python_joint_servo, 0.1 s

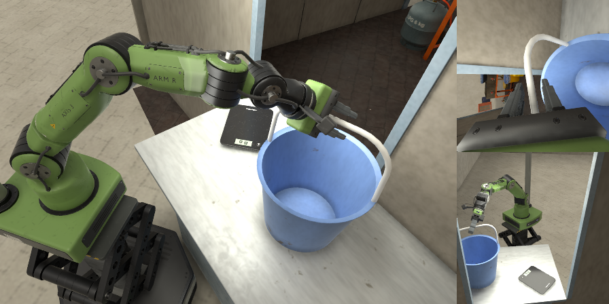R joints 66 40 -26 64 -32 19 -107, 235 -622 1129, 39 -71 -58, -65 23 -72, 37. Torso joints 174. Camera -286 -545 1608, 60 20 -77, 31 -95 0
arm.servo_j([1.155, 0.691, -0.452, 1.108, -0.556, 0.325, -1.869])
arm.gripper.move(0.037)
torso.move(0.174)

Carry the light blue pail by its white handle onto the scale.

arm.servo_j([1.153, 0.689, -0.455, 1.117, -0.554, 0.312, -1.874])
arm.gripper.move(0.000)
